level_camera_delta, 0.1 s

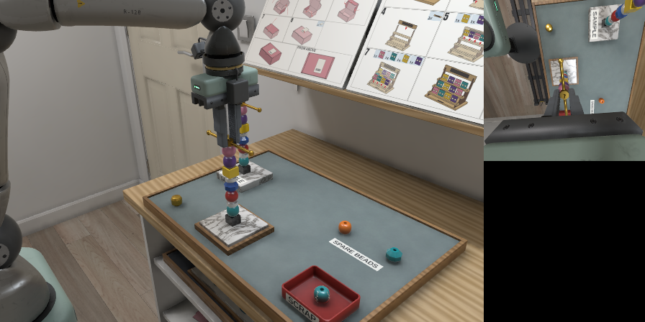R -37 302 705, 0 100 0, 79 0 62, 17. Camera 525, -2 44 90, 100 4 0

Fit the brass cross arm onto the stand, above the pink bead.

R500500500500500500517
